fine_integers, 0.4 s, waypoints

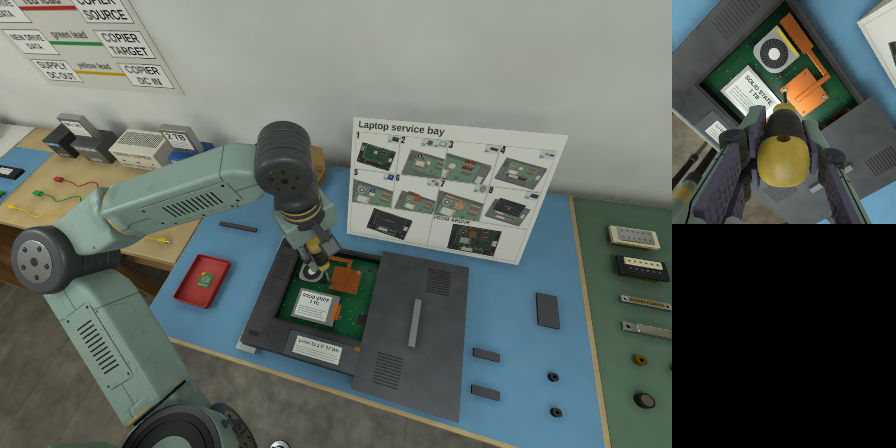R 573 -61 1061, 1 0 -100, 77 -64 0, 31. Base. Camera 342 -226 1562, 50 25 -83, 28 -95 -12
57317,-6050,106116,28402,13396,104,3062,0,0,0

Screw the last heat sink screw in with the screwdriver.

56983,-6164,106114,19280,24764,28,45,6,3,1
